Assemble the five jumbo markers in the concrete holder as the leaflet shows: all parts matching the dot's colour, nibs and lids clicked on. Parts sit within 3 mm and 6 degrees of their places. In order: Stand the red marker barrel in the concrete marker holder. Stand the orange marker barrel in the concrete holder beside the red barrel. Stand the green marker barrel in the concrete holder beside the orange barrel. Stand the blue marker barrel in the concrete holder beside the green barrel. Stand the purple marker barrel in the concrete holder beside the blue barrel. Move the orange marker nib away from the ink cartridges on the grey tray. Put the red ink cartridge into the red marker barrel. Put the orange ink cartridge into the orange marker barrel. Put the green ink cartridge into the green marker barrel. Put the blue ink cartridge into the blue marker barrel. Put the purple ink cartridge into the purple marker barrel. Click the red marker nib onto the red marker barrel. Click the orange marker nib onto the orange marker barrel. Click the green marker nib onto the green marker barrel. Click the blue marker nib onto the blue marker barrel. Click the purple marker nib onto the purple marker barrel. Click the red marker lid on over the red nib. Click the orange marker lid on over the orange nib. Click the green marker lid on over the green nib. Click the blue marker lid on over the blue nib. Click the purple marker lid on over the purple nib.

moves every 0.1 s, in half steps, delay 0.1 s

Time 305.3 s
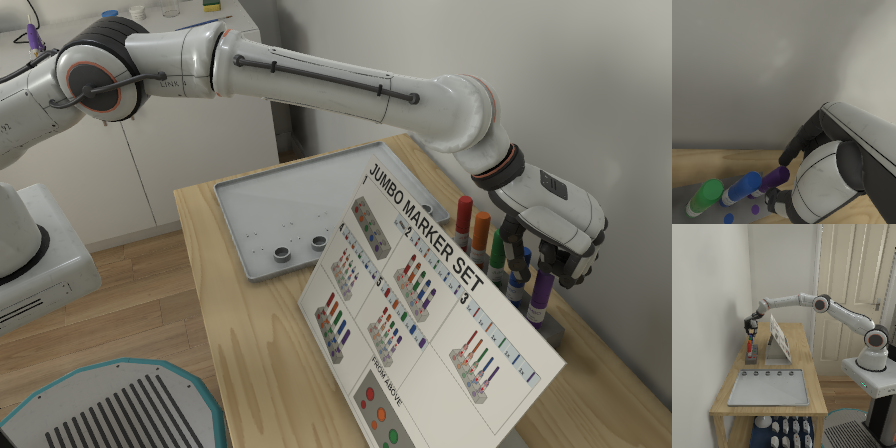C540 R566642389503600499597496474020t521538676i522596678m509561600r486556588l469556580e428567408

Rr500500503
Rr500501502l500500502
R496494500l500500501
R496480500r500501502
R496464500500502500500
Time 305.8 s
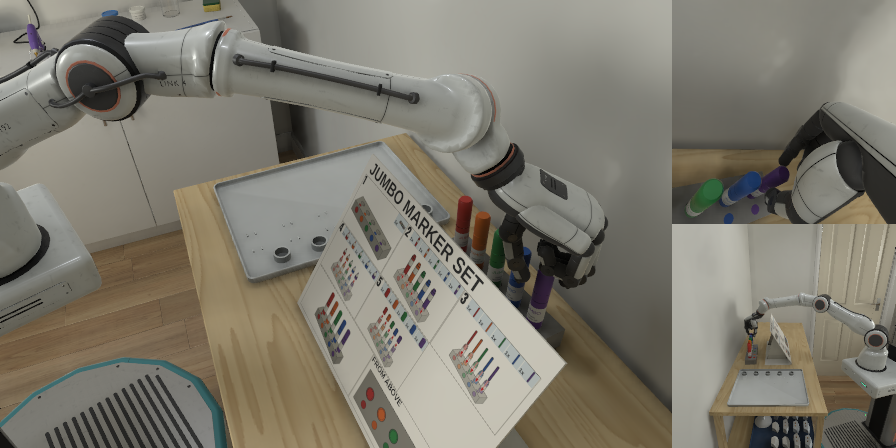C540 R565641389503600499597496474021t521537676i522596678m509562605r486556592l469555585e428567408

R494454506500506500500
R487454515500510500500
R478458526498518500500
R467462536498526500500
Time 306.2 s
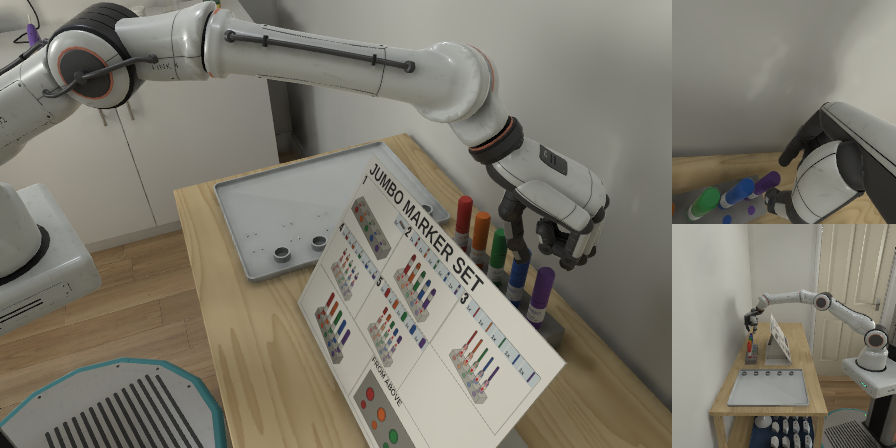C540 R564632391504600499595496468021t521537676i522596678m509562605r486557594l470555585e426563410

R463466539500530500500
R463470539500530502500
R463474539498530502500
R463476539498528502500
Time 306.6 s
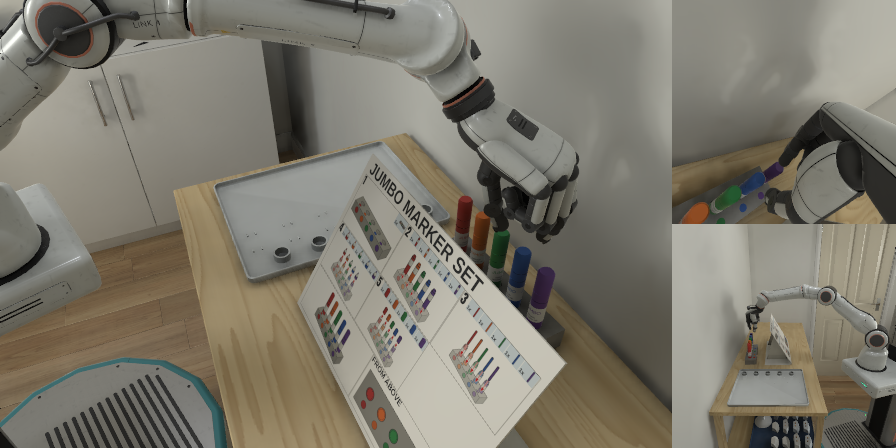C540 R557626399504600498585496448021t521537676i522596678m509562605r486557594l470555585e421553416

R465482538498522502500
R472490530498516504500
R483496517
R493498508500502502500
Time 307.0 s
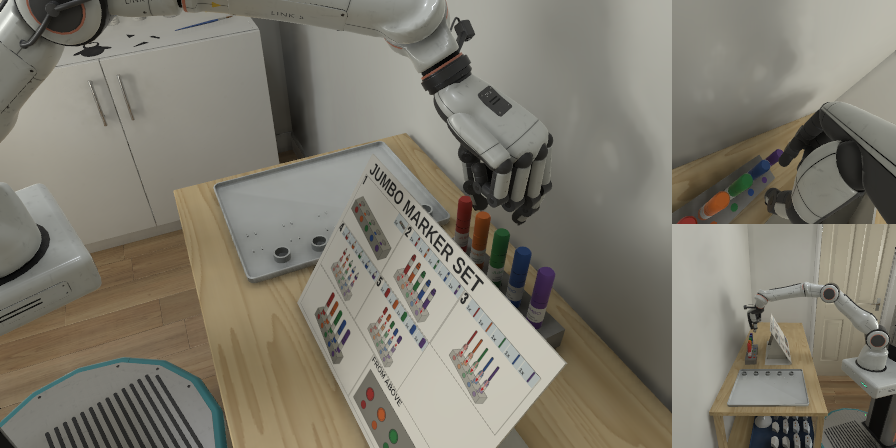C540 R551623406503600497576496436021t521537676i522596678m509562605r486557594l470555585e417548422

R496498500
hold
hold
R498498500
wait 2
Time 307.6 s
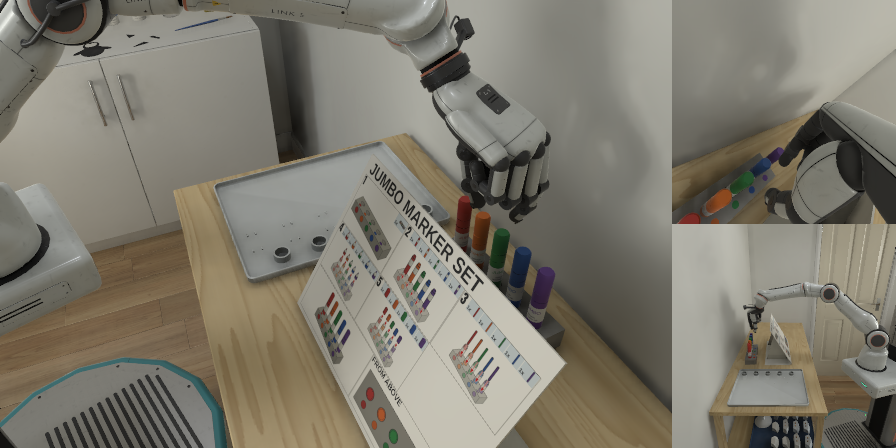C540 R550623407503600497576496435021t521537676i522596678m509562605r486557594l470555585e417548422

hold
hold
hold
hold
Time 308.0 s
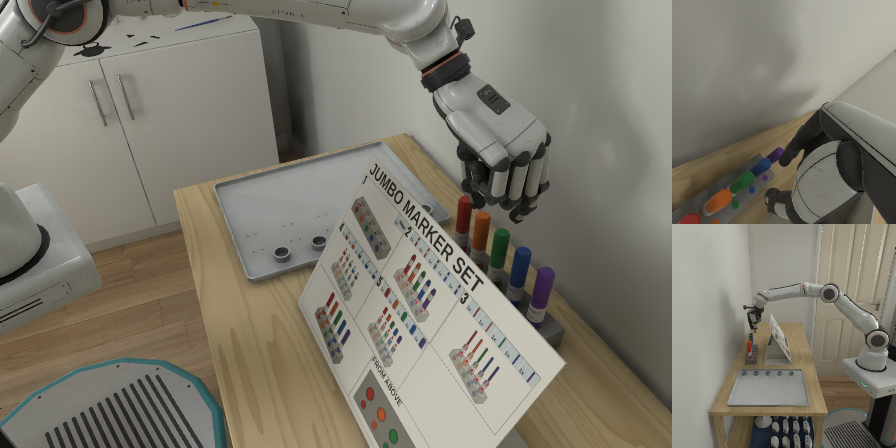C540 R550623407502600497576496435021t521537676i522596678m509562605r486557594l470555585e417548422

hold
hold
hold
hold
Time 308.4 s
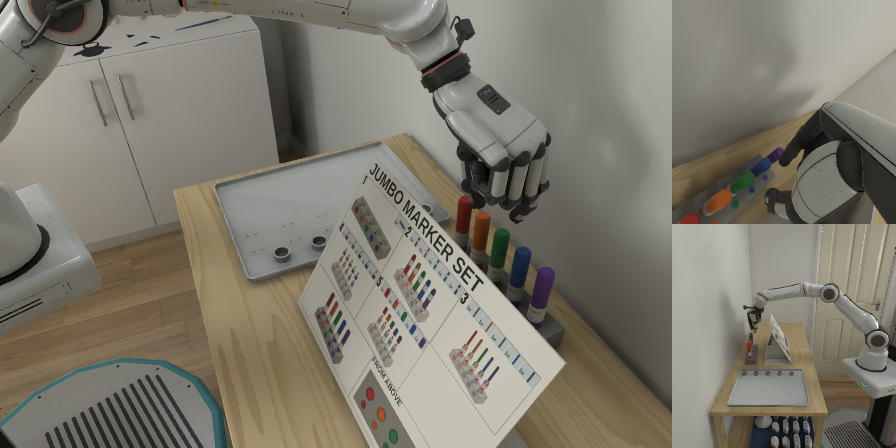C540 R550623407502600497576496435021t521537676i522596678m509562605r486557594l470555585e417548422

done
